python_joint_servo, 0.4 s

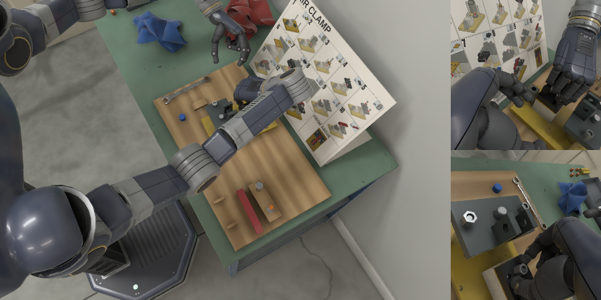R joints -15 58 5 33 32 -99 -108, 552 12 105, 6 4 -100, -52 86 1, 8, tips 15 31 125, 15 63 126, 6 44 72, -10 41 65, -22 39 59. L joints 38 62 -74 43 120 -75 -29, 565 149 159, -46 -62 -64, -80 60 0, 53, tips 15 -13 125, 24 -81 126, 7 -81 126, -10 -40 66, -21 -39 59. Torso joints 697. Base. Camera 267 -411 1049, 16 33 -93, 88 -48 -2
right.servo_j([-0.256, 1.008, 0.091, 0.576, 0.565, -1.725, -1.879])
right.gripper.move(0.008)
right.move_thumb(0.015, 0.031, 0.125)
right.move_index(0.015, 0.063, 0.126)
right.move_middle(0.006, 0.044, 0.072)
right.move_ring(-0.010, 0.041, 0.065)
right.move_little(-0.022, 0.039, 0.059)
left.servo_j([0.664, 1.088, -1.289, 0.752, 2.102, -1.310, -0.514])
left.gripper.move(0.053)
left.move_thumb(0.015, -0.013, 0.125)
left.move_index(0.024, -0.081, 0.126)
left.move_middle(0.007, -0.081, 0.126)
left.move_ring(-0.010, -0.040, 0.066)
left.move_little(-0.021, -0.039, 0.059)
torso.move(0.697)
base.move(0.000, 0.000, 0.000)

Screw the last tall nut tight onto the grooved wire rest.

right.servo_j([-0.261, 0.982, 0.102, 0.622, 0.563, -1.713, -1.827])
right.gripper.move(0.000)
right.move_thumb(0.015, 0.039, 0.124)
right.move_index(0.016, 0.055, 0.125)
right.move_middle(0.006, 0.044, 0.074)
right.move_little(-0.021, 0.039, 0.059)
left.servo_j([0.663, 1.089, -1.289, 0.750, 2.103, -1.310, -0.514])
